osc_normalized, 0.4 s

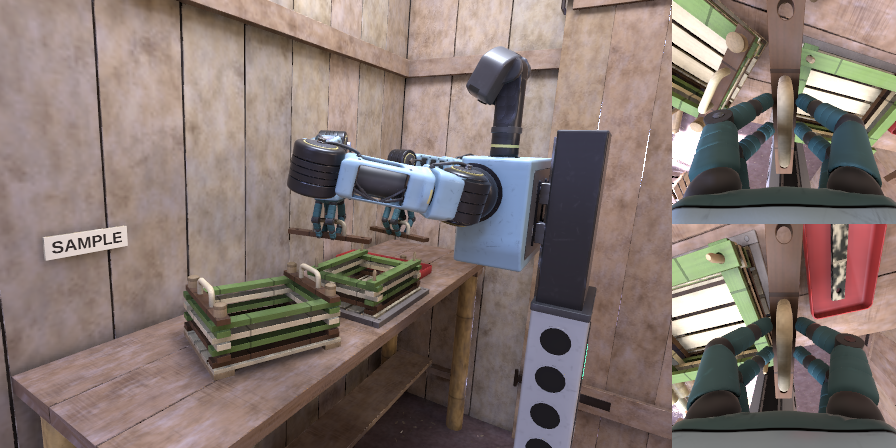R 384 -173 172, 0 -1 -100, -24 -97 1, 20, tips 19 -18 130, 19 18 131, -19 18 131, -19 -19 130. L 424 153 213, 1 0 -100, 24 -97 0, 20, tips 19 19 130, 19 -17 130, -19 -17 131, -19 19 131. Base. Camera -173 1026 437, 54 -82 -19, -83 -56 4

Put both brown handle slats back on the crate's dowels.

[0.021, 0.237, -0.105, -0.007, -0.007, 0.250, 0.90, 0.000, 0.000, 0.000, 0.000, 0.000, 0.000, 0.000, 0.000, 0.000, 0.000, 0.000, 0.000, -0.119, -0.101, -0.265, 0.006, 0.000, -0.267, 0.90, 0.000, 0.000, 0.000, 0.000, 0.000, 0.000, 0.000, 0.000, 0.000, 0.000, 0.000, 0.000, 0.000, 0.000, 0.000]
